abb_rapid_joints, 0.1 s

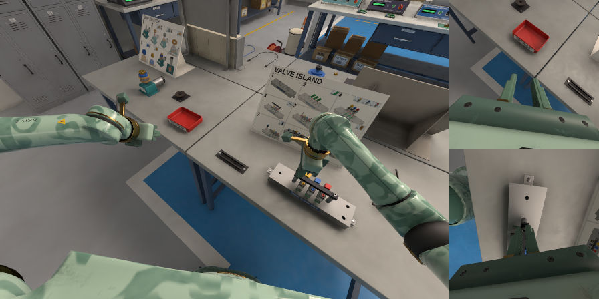R joints 44 29 -43 97 97 -134 -167, 472 -203 92, 0 0 -100, 98 -18 0, 8. L joints 87 71 -103 123 53 -65 -90, 502 320 176, 64 1 -77, 0 -100 -1, 30. Torso joints 351. Base. Camera 136 11 600, 61 9 -78, 15 -99 0
T_ROB_R: MoveAbsJ [44.4,29.5,-43.2,97.2,97.0,-134.5,-166.8], vmax, fine, tool0;
T_ROB_R: g_MoveTo 8.4;
T_ROB_L: MoveAbsJ [86.9,70.8,-102.5,123.1,53.2,-65.3,-89.8], vmax, fine, tool0;
T_ROB_L: g_MoveTo 30.4;
Set_torso [350.7];
Set_base [0.0,0.0,0.0];

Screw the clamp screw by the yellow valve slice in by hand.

T_ROB_R: MoveAbsJ [44.4,29.5,-43.2,97.3,97.1,-134.5,-166.6], vmax, fine, tool0;
T_ROB_R: g_MoveTo 0.0;
Set_base [0.0,-0.1,0.0];
